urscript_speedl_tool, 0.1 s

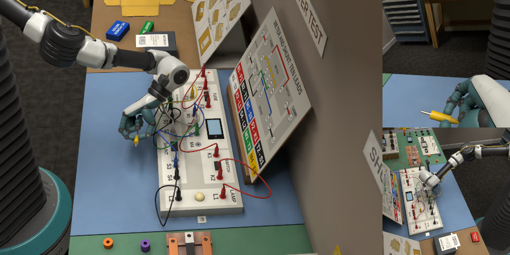R -120 1036 1012, 2 76 -65, -100 6 4, 1, tips 17 35 106, 19 56 108, 7 45 63, -10 43 56, -22 42 51. Base. Camera 1131, 2 69 72, 100 -3 0

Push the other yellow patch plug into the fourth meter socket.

speedl(in_tool([0.038, -0.041, -0.058, -0.13, 0.19, 0.69]), a=5)
rq_move(255)
set_thumb([0.000, 0.000, 0.000])
set_index([0.000, 0.000, 0.000])
set_middle([0.000, 0.000, 0.000])
set_ring([0.000, 0.000, 0.000])
set_little([0.000, 0.000, 0.000])
set_base([0.000, 0.000, 0.00])
